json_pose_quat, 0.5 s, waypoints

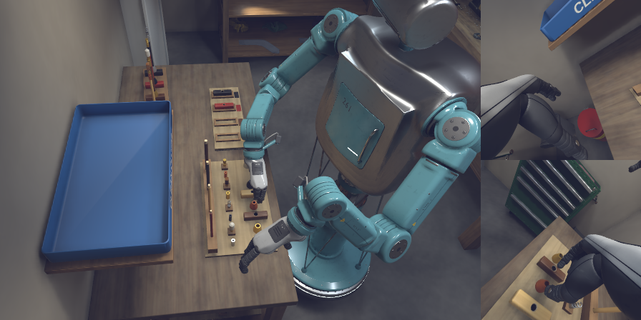R 399 -35 88, 0 -2 -100, 32 95 -1, 24, tips 16 20 125, 16 74 125, 6 43 74. L 537 247 293, 0 0 -100, -100 0 0, 96, tips 15 12 123, 21 -106 124, 4 -106 125. Base. Camera 782 552 1104, -30 -56 -77, -90 43 4
{"right": {"position": [0.399, -0.035, 0.088], "rotation": [0.003, 0.162, 0.987, -0.008], "gripper": 0.024, "thumb": [0.016, 0.020, 0.125], "index": [0.016, 0.074, 0.125], "middle": [0.006, 0.043, 0.074]}, "left": {"position": [0.537, 0.247, 0.293], "rotation": [0.000, -0.707, 0.707, 0.002], "gripper": 0.096, "thumb": [0.015, 0.012, 0.123], "index": [0.021, -0.106, 0.124], "middle": [0.004, -0.106, 0.125]}, "base": [0.000, 0.000, 0.000]}

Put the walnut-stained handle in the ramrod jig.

{"right": {"position": [0.410, 0.011, 0.056], "rotation": [0.015, 0.160, 0.987, -0.009], "index": [0.016, 0.075, 0.125]}, "left": {"rotation": [0.000, -0.707, 0.707, 0.000]}, "base": [0.001, 0.001, 0.000]}
